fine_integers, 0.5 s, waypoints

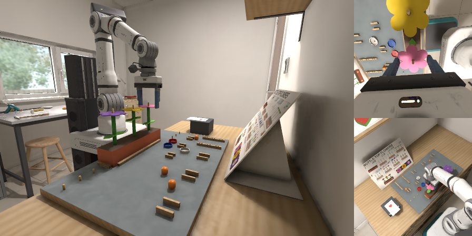R 354 -74 187, 0 0 -100, -100 1 0, 74. Camera 748 -665 281, -39 90 -21, 91 40 2
35385,-7424,18682,22127,-22289,41,7379

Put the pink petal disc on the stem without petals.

35387,-7422,18667,22122,-22284,26,8779
